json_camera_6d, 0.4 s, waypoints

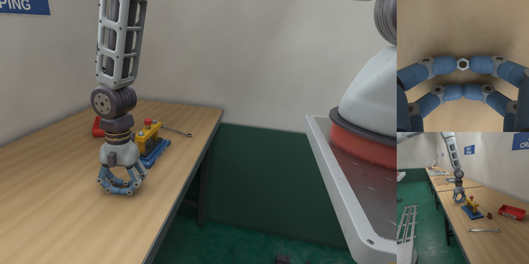R -201 156 672, -4 92 40, 99 8 -8, 12, tips 19 -13 130, 18 14 130, -18 6 130, -18 -7 130. Base. Camera 416, 4 -92 -40
{"arm": {"position": [-0.201, 0.156, 0.672], "rotation": [0.109, -0.393, 0.913, 0.993, 0.081, -0.084], "gripper": 0.012, "thumb": [0.019, -0.013, 0.130], "index": [0.018, 0.014, 0.130], "middle": [-0.018, 0.006, 0.130], "ring": [-0.018, -0.007, 0.130]}, "base": [0.000, 0.000, 0.000]}

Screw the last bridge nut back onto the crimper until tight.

{"arm": {"position": [-0.200, 0.149, 0.669], "rotation": [0.110, -0.394, 0.913, 0.993, 0.079, -0.085], "gripper": 0.000, "thumb": [0.019, -0.010, 0.129], "index": [0.018, 0.009, 0.128], "middle": [-0.018, 0.003, 0.128], "ring": [-0.018, -0.003, 0.128]}, "base": [0.000, 0.000, 0.000]}
